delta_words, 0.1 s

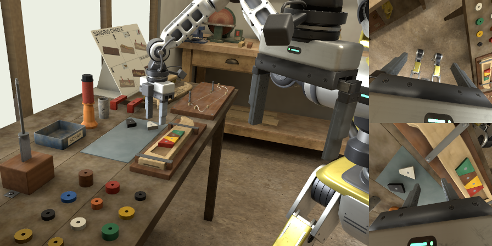R -65 374 953, 0 100 -1, 69 -1 -72, 54. L 150 162 396, 0 100 0, -58 0 82, 110. Camera 439, 3 37 93, 100 -7 0

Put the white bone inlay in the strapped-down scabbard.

R left 14 down 13 away 45 tipaway 1 cw 8 L right 0 tipaway 0
